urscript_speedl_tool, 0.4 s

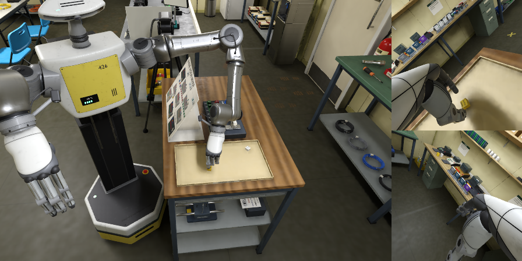R -300 477 311, 0 100 0, 57 0 -82, 104, tips 9 -10 133, 25 112 135, 7 113 135, -11 113 131. L 89 844 686, -1 100 -1, 16 1 99, 24, tips 14 -23 134, 16 -79 135, 7 -47 80, -11 -44 71. Base. Camera 899, 2 69 73, 100 -3 0

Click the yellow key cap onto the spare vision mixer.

speedl(in_tool([0.001, -0.001, -0.001, 0.00, 0.00, 0.00]), a=5) # right
rq_move(0) # right
set_thumb([0.000, 0.000, 0.000]) # right
set_index([0.000, 0.000, 0.000]) # right
set_middle([0.000, 0.000, 0.000]) # right
set_ring([0.000, 0.000, 0.000]) # right
speedl(in_tool([-0.001, -0.004, 0.021, -0.02, -0.01, -0.01]), a=5) # left
rq_move(197) # left
set_thumb([0.000, 0.000, 0.000]) # left
set_index([0.000, 0.000, 0.000]) # left
set_middle([0.000, 0.000, 0.000]) # left
set_ring([0.000, 0.000, 0.000]) # left
set_base([0.000, 0.000, 0.000])
